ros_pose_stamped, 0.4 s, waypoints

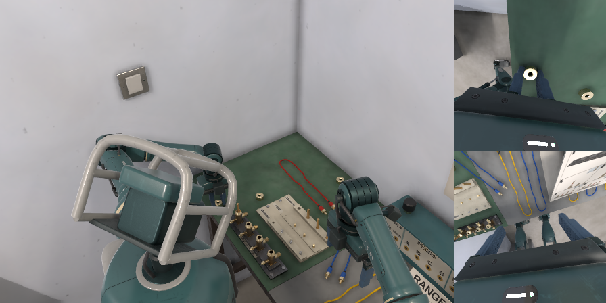R 413 -51 267, 0 0 -100, 0 -100 0, 110. L 295 480 16, 0 0 -100, 100 -7 0, 25. Base. Camera -5 -517 1096, 26 73 -64, 92 -39 -8
right_pose: {position: {x: 0.4133, y: -0.0510, z: 0.2673}, orientation: {x: -1.000, y: 0.000, z: 0.000, w: 0.000}}
right_gripper: {position: 0.1100}
left_pose: {position: {x: 0.2948, y: 0.4797, z: 0.0157}, orientation: {x: 0.732, y: 0.681, z: 0.001, w: 0.000}}
left_gripper: {position: 0.0248}
base: {forward: 0.0000, left: 0.0000, turn_left: 0.000}

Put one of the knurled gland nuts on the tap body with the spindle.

left_pose: {position: {x: 0.2991, y: 0.4667, z: 0.0681}, orientation: {x: 0.566, y: 0.825, z: -0.002, w: 0.000}}
left_gripper: {position: 0.0144}
